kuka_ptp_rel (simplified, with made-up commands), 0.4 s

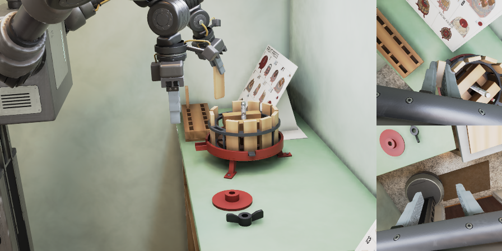R joints 139 49 -128 122 -76 27 -19, 430 -358 330, 0 0 -100, -8 -100 0, 60. L joints 117 19 -121 99 -75 -4 21, 614 246 272, 37 27 -89, 58 -82 0, 11. Torso joints 770. Base. Camera 385 -1407 676, 6 94 -34, 99 -9 -6

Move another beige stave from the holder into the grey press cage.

R: PTP_REL {A1 -0.08, A2 -0.17, A3 0.07, A4 0.06, A5 0.08, A6 -0.02, A7 0.23}
L: PTP_REL {A1 -2.53, A2 -5.31, A3 0.07, A4 -2.02, A5 2.32, A6 -1.10, A7 -0.42}
L: GRIP(0.0)
